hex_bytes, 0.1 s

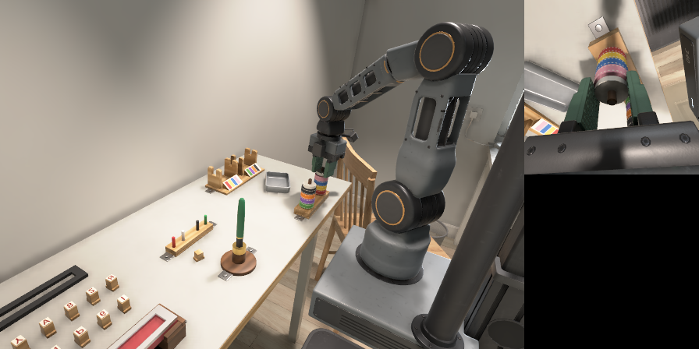R 213 396 872, 0 100 0, 68 0 -74, 34. Base. Camera 494, 3 44 90, 100 -7 0

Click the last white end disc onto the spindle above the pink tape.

7FA7FD7FF800800800FE1800800800
